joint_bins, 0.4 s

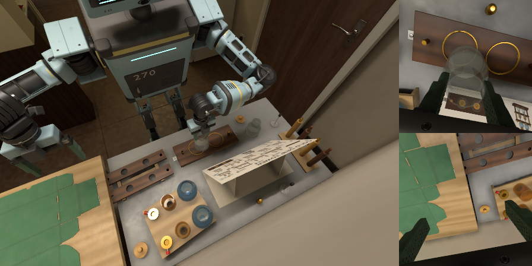R joints 93 75 -43 122 -87 110 -135, 401 -386 1103, 17 -1 -98, 0 100 -1, 110. L joints 87 29 -80 120 69 -99 87, 378 85 884, 2 1 -100, 0 100 1, 47. Torso joints 444. Base. Camera 755 -107 1604, -47 23 -86, 43 90 0

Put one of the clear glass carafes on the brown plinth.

128 128 128 128 128 128 128 255 128 120 120 125 124 132 135 86 128 128 128 128
